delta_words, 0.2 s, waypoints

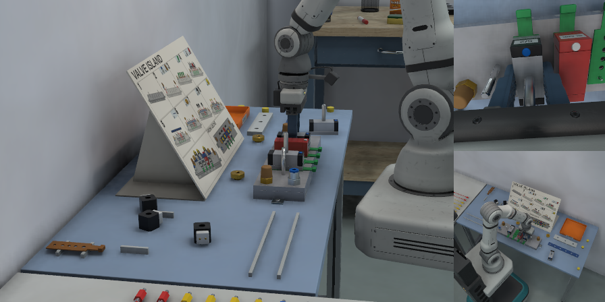R 142 509 1661, 0 100 0, -21 0 -98, 29. Camera 566, -1 31 95, 100 2 0

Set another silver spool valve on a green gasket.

R down 1 tipright 1 open 15
